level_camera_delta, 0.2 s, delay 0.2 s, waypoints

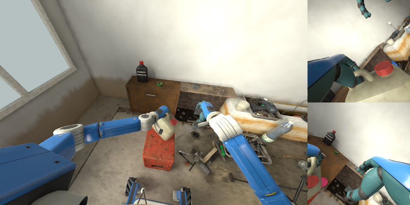R 244 454 376, -1 91 40, 18 -40 90, 64, tips 15 8 124, 21 87 126, 4 88 125. L 87 580 477, 34 84 43, -52 54 -66, 0, tips 14 -43 123, 21 -57 124, 4 -56 124. Base. Head 9 44. Camera 1098, 0 70 71, 100 0 0

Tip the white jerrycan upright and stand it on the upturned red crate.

R473520515488516503497t500504500i500499500m500497500 L490506509t500498499i500501500m500500500 B500500500 E497501
